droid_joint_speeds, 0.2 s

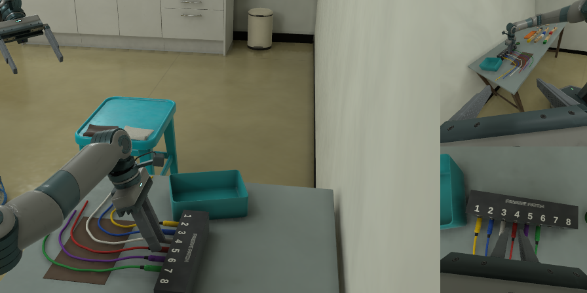R joints 47 75 -44 104 -119 91 75, 562 -610 51, 22 -27 -94, -78 -62 0, 26. L joints 72 29 -37 88 -70 89 -44, 638 60 305, -10 -83 -54, -98 17 -9, 128. Torso joints 621. Camera -52 -1478 830, 61 65 -45, 73 -68 1

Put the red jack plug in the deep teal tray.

[-0.06, -0.02, -0.02, -0.07, -0.04, -0.10, -0.02, 0.79, 0.00, 0.00, 0.00, 0.00, 0.00, 0.00, 0.00, 0.00, 0.000]
